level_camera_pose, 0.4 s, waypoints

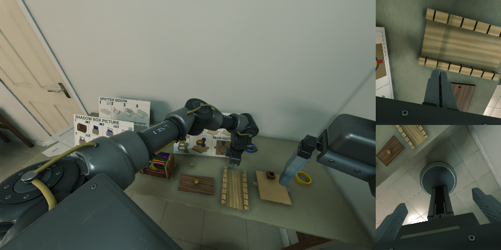R 210 212 83, 0 100 0, 81 0 -58, 110. L 238 654 439, 0 100 0, -26 0 -97, 1. Base. Head 36 40. Camera 779, 0 65 76, 100 0 0
R552553271500600500581500442110 L559663360500600500474500403001 B500500500 E500500

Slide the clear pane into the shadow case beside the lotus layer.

L558630360500600500471500404000
